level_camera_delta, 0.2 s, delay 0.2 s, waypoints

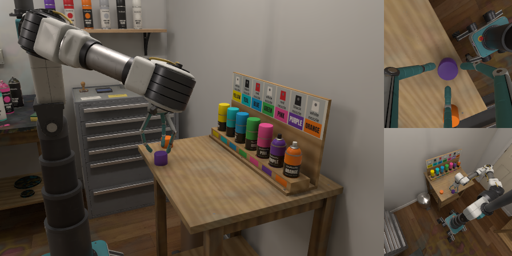R -117 451 1056, 0 100 0, -79 0 61, 61, tips 0 -37 199, 32 19 199, -32 18 199. Base. Camera 1364, 0 33 94, 100 -1 0

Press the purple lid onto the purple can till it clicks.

R500534499500500501501i500501500m500500500 B500500500
